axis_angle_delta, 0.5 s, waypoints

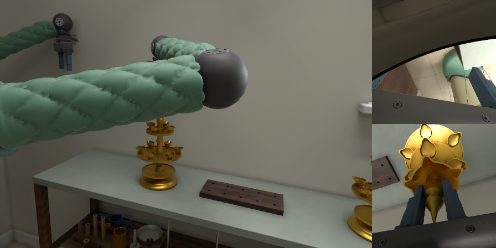R 731 -58 330, 0 0 -100, -40 92 0, 26. L 561 521 431, 0 0 -100, 0 -100 0, 110. Base. Camera 150 -852 500, 65 72 -24, 75 -66 6

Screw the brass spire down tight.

right position: 0.0 -0.1 0.0; rotation: 0.00 0.00 -1.00 62.9; gripper: 0.0
left position: 0.0 0.0 0.0
base: 0.0 0.0 0.0
